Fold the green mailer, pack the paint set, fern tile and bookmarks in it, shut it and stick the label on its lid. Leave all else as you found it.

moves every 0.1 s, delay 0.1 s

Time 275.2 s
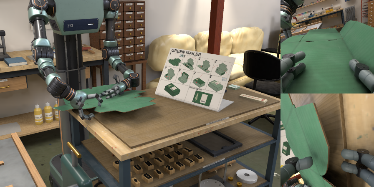C519 R450645599573563528444578472045t500468629i512530631m488530631e373588651 L448649664425522437444530577080t500549645i512453647m488452646e451608762

R512500509500500499500 L501510499509500503500
R505499504499499498500 L501511500509499503500
R499495504496495495500 L501512500508499502500
R498490507493491491500 L501513500508500502500
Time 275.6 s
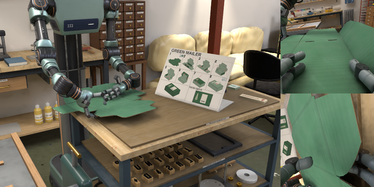C519 R455645603573562528445578471045t500468629i512530631m488532631e375590654 L449650664423523440443517580080t500549645i512453647m488452646e452608760

R498488509491489488500 L500513501506500501500
R498489510491489487500m500496499 L500512502m500498501
R498489511491489487500m500495499
R497489511491490487500m500494499
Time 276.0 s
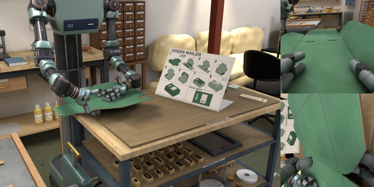C519 R454641606578554532463581455047t500468629i512531631m488534631e371592655 L449650663422523442442510581080t500550645i512453647m488453646e453608759

R497489512490490486500m500493498 Lt500499500
R497489512491491486500
R497490513491491486500m500493498 Lm500497501
R496490513491491486500m500493498
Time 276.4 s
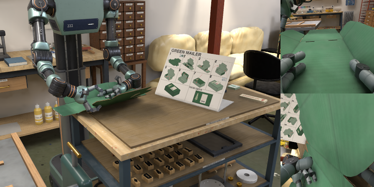C519 R453636611583543537486579440046t500469629i512531631m488533631e368594657 L449650663422523441442510581080t500550645i512453647m488453646e453608759

R495491512490491486500
R494492511489491488500m500493499 Lt500499501
R493493511488491489500m500493499
R492493511487491489500m500493499
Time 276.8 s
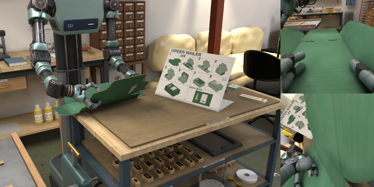C519 R450632615585532542509569429045t500469629i512531631m488531630e365596659 L449650663423523441442510581080t500550645i512453647m488453647e453608759

R491494511486491489500 Lm500497500
R490495511487491490500 Lt500499500
R490495511487490490500
R490496511487491489500 Lm500496500
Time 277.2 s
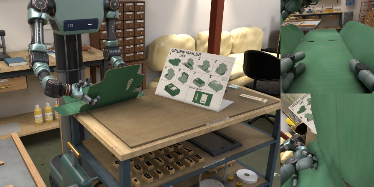C519 R447630620584528547528552419044t500468629i512531631m488529630e362597661 L449650663422523441442510581080t500549646i512453647m488452647e453608759

R490497511487491489500m500496499
R490498511487492490500
R490499511486492490500m500497499
R490500511486492490500m500497500
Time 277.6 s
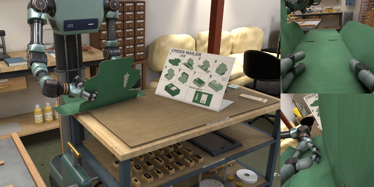C519 R442628624581525552545530416044t500468629i512531631m488529630e359598662 L449650663422523441442510581080t500549646i512453647m488452647e453608759

R490501510486492490500
R492501509488493491500m500498500
R499500502498498498500
R506499494508504506500
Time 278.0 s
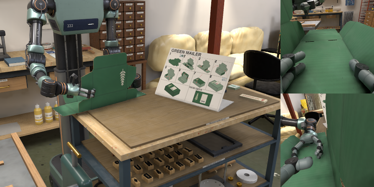C519 R438629629579524556557506418044t500468629i512531631m488529631e356600664 L449650664422523442442510581080t500549646i512453647m488452647e453608759

R510499489514507510500m500498499
R511500489515508511500
R511501489515509511500m500499499 Lt500500499
R511502489514509511500
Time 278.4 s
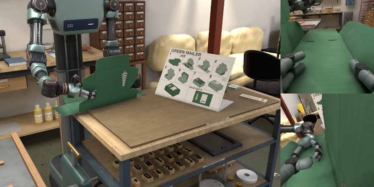C519 R441628625581524554549525416044t500468629i512531631m488529630e358599662 L449650664422523442442510581080t500549646i512453647m488452647e453608759

R511503488514509511500
R511504488514509511500m500499500
R510505489514509511500 Lt500499500
R510505489514510512500
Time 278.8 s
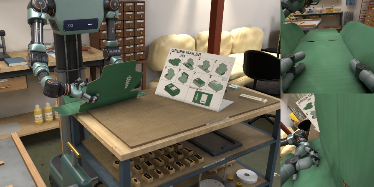C519 R446629621583527549533548419045t500468629i512531631m488530630e361597661 L449650663423523441442510581080t500549645i512453647m488452646e453608759

R510505489514510511500m500499500 Lt500499501
R510506490513510511500
R509507489513509511500 Lm500496501
R508507489512509511500m500499500
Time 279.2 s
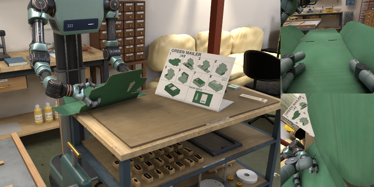C519 R450632616585531543512567427045t500468629i512531631m488530630e364596659 L449650663422523441442510581080t500549645i512453647m488452646e453608759

R504505492507506508500m500499500
Rm500500501
R500500499m500501500
hold
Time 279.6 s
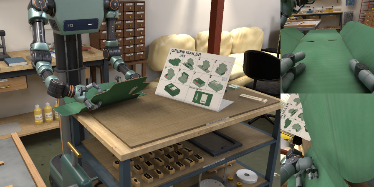C519 R452634614584536540499575434045t500468629i512531631m488530631e366595658 L449650664422523441442510581080t500549646i512453647m488452647e453608759

Rm500500499 L501509502t500496500i500504499m500502500
L505498506t500491493i500512489m500511491
L511486511502499498500t500489490
Rm500499500 L521484519i500505493m500508493
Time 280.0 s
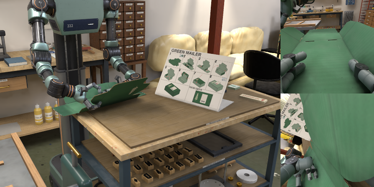C519 R452634613584536540499575434045t500468629i512531631m488531631e366596659 L450650664423525442442510581072t500545644i512458644m488454645e453608760

L528490527499499499500t500496494i500501497m500503495
L532496531499499499500t500491500i500506499m500507499
L533498531499498499500t500502502i500500499m500501498
L533498528t500501500i500500499m500500499
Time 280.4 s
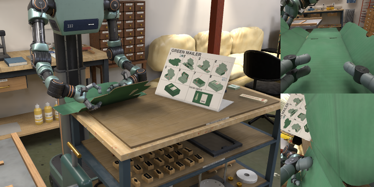C519 R452634613584536540499575434045t500468629i512531631m488531631e366596659 L460646674424526440441511580053t500535635i512466636m488465637e459608770

L532500528499498500500t500494500i500506498m500506498
L528506525t500502499i500499500m500499499
L523513522499499500500t500503498
L514518513
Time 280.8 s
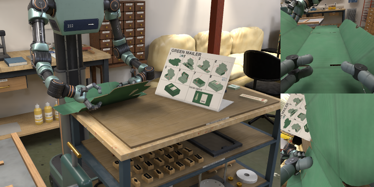C519 R452634613584536540499575434045t500468629i512531631m488531631e366596659 L474647685426526438439512578047t500532636i512469635m488468635e469606780

R499499502500499499500 L505520506
R500497506497495495500 L499514501i500499500
R500495510493490492500 Li500499500
R499494511489488490500
